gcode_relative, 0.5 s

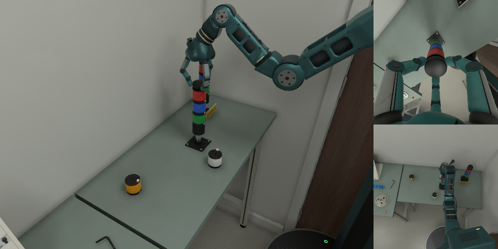R 587 -154 273, 0 0 -100, -100 3 0, 45, tips 0 -31 152, 27 15 153, -26 15 153. Camera 515 754 718, 11 -82 -56, -99 -13 -1

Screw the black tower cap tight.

G91 G1 X0.3 Y-0.2 Z-0.2 A0.0 B0.0 C0.0 S55.8
M100 (thumb) 0.0 -9.4 1.5
M100 (index) 9.4 5.6 2.1
M100 (middle) -9.2 5.0 2.0
